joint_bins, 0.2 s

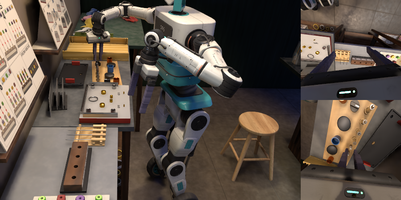R joints 77 70 -77 118 79 -99 134, 393 -361 100, 1 -17 -99, 100 6 0, 22. L joints 71 77 -49 123 90 -102 44, 396 350 212, 21 0 -98, 0 100 0, 128. Torso joints 395. Base. Camera 746 1279 806, -35 -79 -51, -93 37 7

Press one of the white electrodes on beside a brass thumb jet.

123 130 126 126 123 135 125 43 128 128 128 128 128 128 128 255 128 128 128 128
